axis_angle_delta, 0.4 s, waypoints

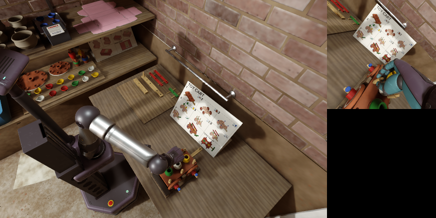R 393 -375 976, 3 1 -100, 98 19 3, 5, tips 15 36 124, 24 57 125, 6 55 125, -10 42 56, -22 41 51. Base. Camera 169 -610 1865, 34 48 -81, 81 -58 -1

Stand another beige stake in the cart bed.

position: 0.0 0.0 -0.8; gripper: 0.0; thumb: 0.1 1.0 -0.3; index: -0.1 -0.6 -0.2; middle: 0.0 -0.4 -0.2; ring: 0.0 -0.1 0.0; little: 0.1 -0.1 0.1
base: 0.0 0.0 0.0
